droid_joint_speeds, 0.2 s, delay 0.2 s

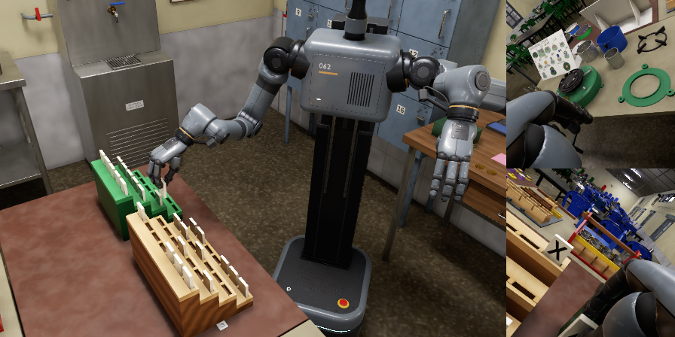R joints -6 22 8 122 -5 -75 37, 503 -454 183, 21 -13 -97, 78 -58 24, 2, tips 16 37 123, 24 56 125, 6 55 124, -13 42 57. L joints 27 82 -7 133 69 -84 51, 519 277 380, 0 0 -100, -100 0 0, 96, tips 17 13 122, 29 -106 123, 6 -107 125, -18 -107 121. Torso joints 712. Camera 1431 130 954, -79 -26 -56, -32 95 1

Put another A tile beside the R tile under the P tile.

[-0.30, -0.01, 0.30, -0.05, 0.30, 0.29, -0.22, 1.00, 0.000, 0.000, 0.000, 0.000, 0.000, 0.000, 0.000, 0.000, 0.000, 0.000, 0.000, 0.000, 0.00, 0.00, 0.00, -0.01, 0.00, 0.00, -0.01, 0.00, 0.000, 0.000, 0.000, 0.000, 0.000, 0.000, 0.000, 0.000, 0.000, 0.000, 0.000, 0.000, -0.001]
